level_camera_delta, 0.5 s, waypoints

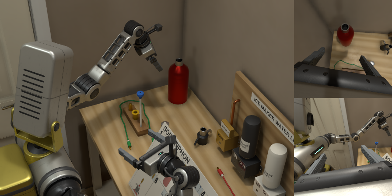R -37 1067 1073, -67 7 74, 74 0 68, 110. L 27 1187 1691, 40 86 30, 29 18 -94, 110. Base. Camera 1450, 0 64 77, 100 1 0

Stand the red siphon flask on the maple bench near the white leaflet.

R500500500 L522567508506489440500 B500500500
